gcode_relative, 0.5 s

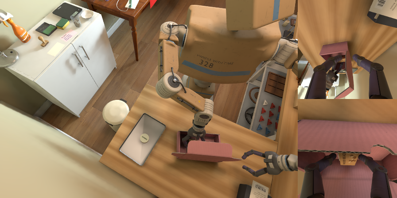R 483 -33 794, 49 6 -87, -12 99 0, 57, tips 0 -37 146, 0 37 147. L 531 191 919, 4 -47 -88, 100 -1 5, 27, tips 0 22 146, 0 -22 146. Base. Camera 671 -244 1723, -42 -10 -90, -21 98 -1

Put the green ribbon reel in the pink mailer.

T1 G91 G1 X0.0 Y-0.6 Z48.4 A0.0 B0.0 C0.0 S57.2
T2 G91 G1 X0.0 Y0.0 Z0.0 A0.0 B0.0 C0.0 S27.5
